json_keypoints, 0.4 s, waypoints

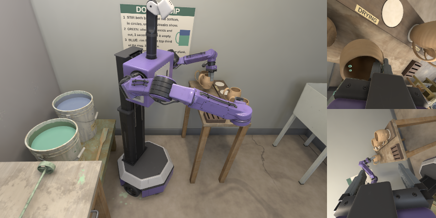R 587 -58 1091, -13 88 -45, 6 -45 -89, 94. L 334 548 918, 24 -21 -95, 71 -63 32, 11. Base. Camera 573 -911 1629, -34 73 -60, 89 45 5
{"right": {"points": [601.9, -164.2, 1145.5, 583.4, -32.7, 1142.0, 589.8, -83.8, 1040.4]}, "left": {"points": [305.7, 572.9, 1031.8, 345.3, 538.1, 922.9, 323.5, 557.2, 913.2]}, "base": [0.0, 0.0, 0.000]}

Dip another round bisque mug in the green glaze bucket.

{"right": {"points": [601.6, -165.1, 1145.6, 583.2, -33.6, 1142.2, 589.7, -84.6, 1040.5]}, "left": {"points": [316.2, 558.7, 1132.5, 351.6, 525.5, 1022.3, 337.8, 538.5, 1015.8]}}
